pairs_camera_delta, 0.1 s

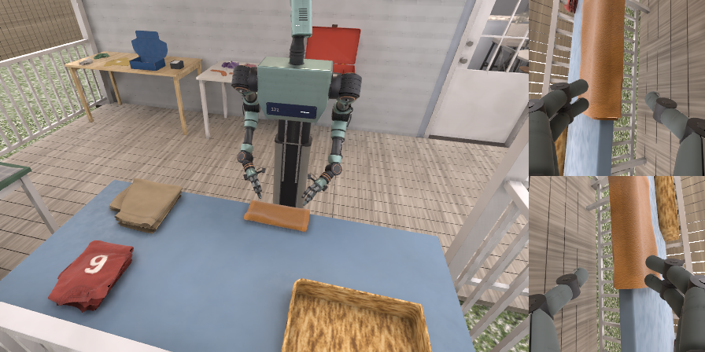R -29 90 1509, 34 82 -45, -10 -45 -89, 63, tips 0 -41 145, 12 39 147, -12 39 146. L 213 125 1465, -68 68 -28, 9 45 89, 63, tips 0 40 146, 12 -39 146, -12 -40 146. Base. Camera 1761, 1 -81 -59

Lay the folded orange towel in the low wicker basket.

R: position x=-2 y=+16 z=-1 rotation rx=-0.9 ry=+0.0 rz=+0.9 grip=+1 thumb thumb_x=+0 thumb_y=+0 thumb_z=+0 index index_x=+0 index_y=+0 index_z=+0 middle middle_x=+0 middle_y=+0 middle_z=+0 | L: position x=-3 y=+17 z=-3 rotation rx=-0.5 ry=-0.1 rz=-0.3 grip=+1 thumb thumb_x=+0 thumb_y=+0 thumb_z=+0 index index_x=+0 index_y=+0 index_z=+0 middle middle_x=+0 middle_y=+0 middle_z=+0 | base forward=+0 left=+0 turn_left=+0.0
